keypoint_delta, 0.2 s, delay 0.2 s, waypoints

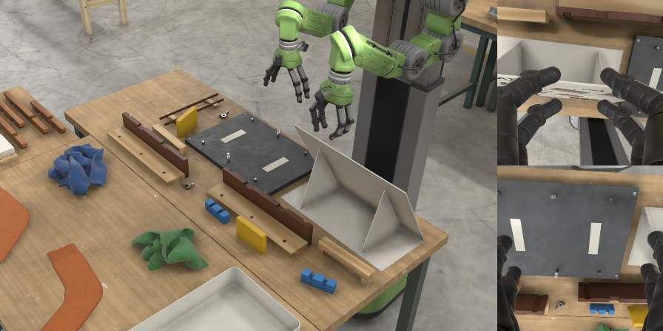R 129 1010 1768, 0 100 0, 71 0 -71, 126, tips 18 -74 147, 18 74 147, -18 74 147, -18 -74 147. L 228 949 1435, -11 99 -9, -71 -1 70, 38, tips 18 27 147, 18 -27 147, -18 -27 147, -18 27 147. Base. Camera 1273, 0 60 80, 100 -1 0

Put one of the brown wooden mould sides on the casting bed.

R498500502500500500500500500 L498500502503500497497500503t500500500i500500501m500500501r500500501 B561400552
